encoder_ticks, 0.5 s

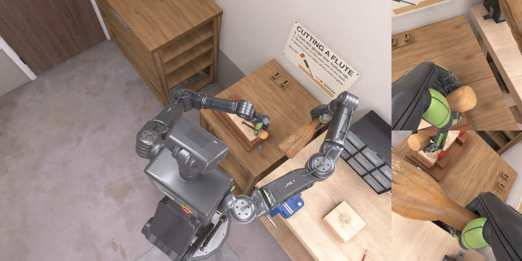R joints 100 31 -96 42 110 -92 -62, 593 -307 1092, -16 -37 -91, 24 88 -40, 0, tips 15 46 121, 22 48 125, 5 42 122, -12 47 122, -27 46 108. L joints 68 12 -70 97 53 -78 75, 461 -108 1006, -27 -34 -90, -95 21 21, 31, tips 1 -22 123, 22 -66 124, 4 -69 125, -12 -70 122, -27 -66 109. Torso joints 479. Base. Camera -173 -203 2278, 33 26 -91, 59 -81 -2
3187,2400,951,2525,3297,1001,1348,0,15,46,121,22,48,125,5,42,122,-12,47,122,-27,46,108,2818,2187,1251,3151,2655,1162,2897,31,1,-22,123,22,-66,124,4,-69,125,-12,-70,122,-27,-66,109,479,0,0,2048

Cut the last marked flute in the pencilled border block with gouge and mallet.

3187,2389,952,2502,3303,985,1341,0,22,80,100,17,14,101,5,37,117,-12,47,121,-26,46,108,2858,2185,1228,3193,2714,1168,2767,16,11,-58,111,20,-51,119,4,-56,120,-12,-64,120,-27,-65,109,479,0,0,2048
